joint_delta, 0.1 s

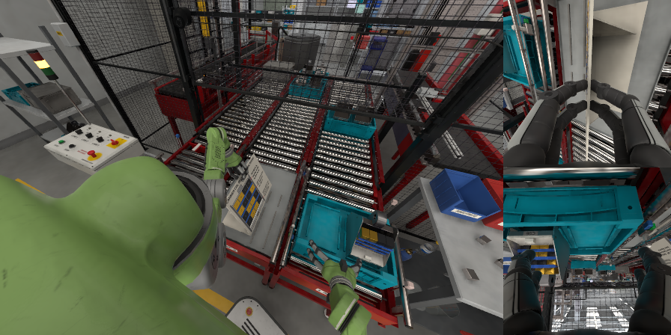R joints -30 -26 6 128 152 69 82, 445 -28 217, 73 26 -63, -33 94 0, 126, tips 19 -83 142, 18 82 142, -18 83 141, -18 -82 142. L joints 48 20 49 29 151 142 13, 480 484 232, 16 -44 -88, -31 83 -47, 0, tips 19 9 146, 18 -5 146, -18 -5 146, -18 9 146. Torso joints 847. Base. Head 43 46. Camera 92 58 896, 51 47 -72, 68 -73 0

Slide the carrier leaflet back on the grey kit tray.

Rt500500500i500500500m500500500r500500500 L498500506500489502500501t500492496i500513494m500512494r500488495 B500500500
